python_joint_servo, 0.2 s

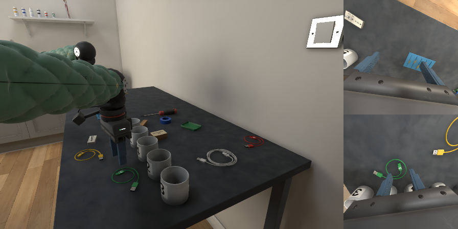R joints 121 56 -122 114 103 -78 49, 703 -308 61, 0 0 -100, -5 100 0, 46. L joints 98 43 -85 107 -82 98 -115, 739 152 138, 0 0 -100, 0 100 0, 110. Torso joints 465. Base. Camera 574 -787 360, 52 78 -34, 83 -56 -1
right.servo_j([2.110, 0.974, -2.124, 1.990, 1.796, -1.364, 0.861])
right.gripper.move(0.046)
left.servo_j([1.707, 0.750, -1.480, 1.868, -1.428, 1.714, -2.009])
left.gripper.move(0.110)
torso.move(0.465)
base.move(0.000, 0.000, 0.000)

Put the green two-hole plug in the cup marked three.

right.servo_j([2.094, 0.976, -2.127, 1.993, 1.783, -1.351, 0.863])
right.gripper.move(0.017)
